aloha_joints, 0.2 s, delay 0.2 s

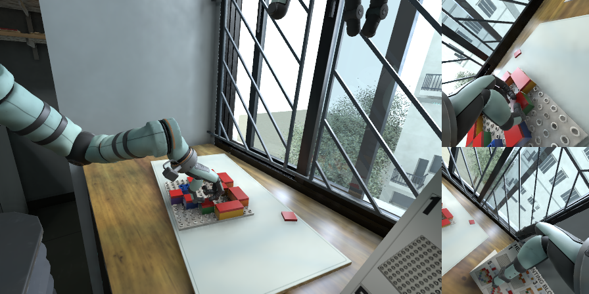R joints 128 78 -79 118 -119 102 -143, 469 -171 402, 0 0 -100, 100 0 0, 81, tips 13 -10 103, 18 89 104, 3 90 105. L joints 40 33 -36 113 50 -103 78, 510 120 35, 1 1 -100, -99 13 -1, 2, tips 14 -28 88, 15 -50 88, 5 -36 59. Torso joints 188. Camera 296 -316 356, 47 82 -33, 88 -48 5
[0.694, 0.581, -0.624, 1.977, 0.881, -1.794, 1.363, 0.03, 0.014, -0.028, 0.088, 0.015, -0.050, 0.088, 0.005, -0.036, 0.059, 2.237, 1.369, -1.376, 2.060, -2.081, 1.772, -2.489, 1.00, 0.013, -0.010, 0.103, 0.018, 0.089, 0.104, 0.003, 0.090, 0.105, 0.188]

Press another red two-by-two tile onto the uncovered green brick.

[0.764, 0.561, -0.615, 1.925, 0.941, -1.806, 1.322, 0.01, 0.015, -0.029, 0.090, 0.015, -0.050, 0.090, 0.005, -0.036, 0.055, 2.241, 1.373, -1.374, 2.064, -2.080, 1.776, -2.489, 1.00, 0.013, -0.010, 0.103, 0.018, 0.089, 0.104, 0.003, 0.090, 0.105, 0.188]
